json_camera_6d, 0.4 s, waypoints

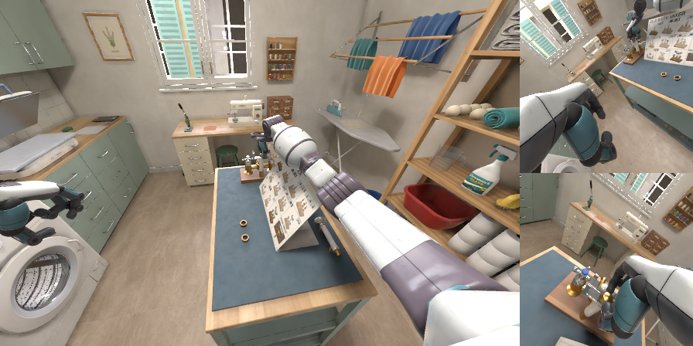R 15 -99 1012, 0 81 58, -23 -57 79, 8, tips 24 37 133, 27 77 133, 9 54 88. L -495 132 434, 0 81 59, -12 58 -80, 17, tips 24 -32 133, 25 -85 135, 8 -54 93. Base. Camera 707, 0 -81 -59
{"right": {"position": [0.015, -0.099, 1.012], "rotation": [-0.973, 0.132, -0.188, -0.229, -0.565, 0.792], "gripper": 0.008, "thumb": [0.024, 0.037, 0.133], "index": [0.027, 0.077, 0.133], "middle": [0.009, 0.054, 0.088]}, "left": {"position": [-0.495, 0.132, 0.434], "rotation": [0.992, 0.071, -0.103, -0.125, 0.581, -0.804], "gripper": 0.017, "thumb": [0.024, -0.032, 0.133], "index": [0.025, -0.085, 0.135], "middle": [0.008, -0.054, 0.093]}, "base": [0.000, 0.000, 0.000]}

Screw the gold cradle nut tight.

{"right": {"position": [0.014, -0.098, 1.010], "rotation": [-0.975, -0.127, 0.184, 0.224, -0.573, 0.788], "gripper": 0.011, "thumb": [0.024, 0.035, 0.132], "index": [0.026, 0.080, 0.133], "middle": [0.009, 0.054, 0.090]}, "left": {"position": [-0.496, 0.133, 0.435], "rotation": [0.992, 0.071, -0.103, -0.125, 0.581, -0.804], "gripper": 0.017, "thumb": [0.024, -0.033, 0.133], "index": [0.025, -0.085, 0.135], "middle": [0.009, -0.054, 0.092]}, "base": [0.000, 0.000, 0.000]}
